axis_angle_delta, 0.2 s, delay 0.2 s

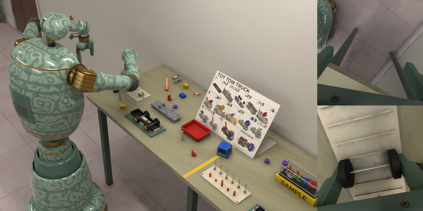R 565 -58 27, 0 -1 -100, -98 18 0, 81. L 479 244 151, 0 0 -100, 98 19 0, 110. Base. Camera -928 -1592 1410, 61 54 -58, 66 -75 0

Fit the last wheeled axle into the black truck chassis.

right position: 0.0 -0.1 0.9; rotation: 0.04 0.05 -1.00 0.2; gripper: 7.9
left position: 0.0 0.0 0.0
base: 0.0 0.0 0.0
